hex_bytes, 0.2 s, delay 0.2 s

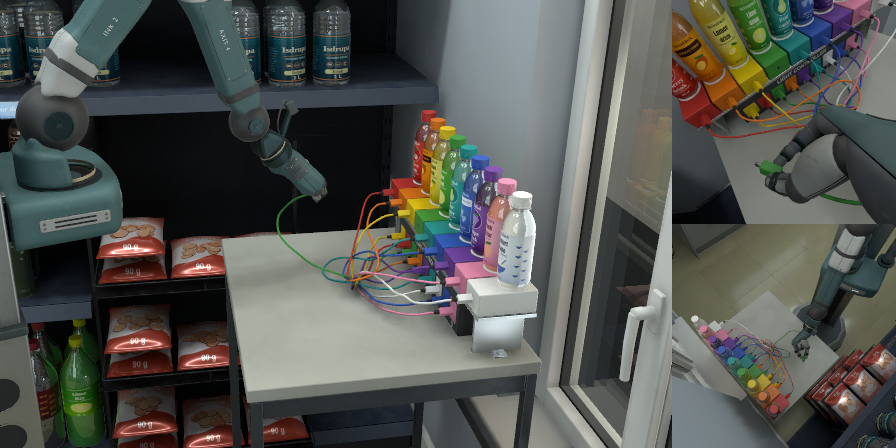R -34 600 1590, 16 62 77, 69 48 -54, 2, tips 15 34 124, 16 57 126, 6 44 63. Base. Camera 752, 1 39 92, 100 -1 0

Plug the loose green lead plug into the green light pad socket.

89A8FE76E7A18C99A3FFF80D8017FD800800800800800800800800800
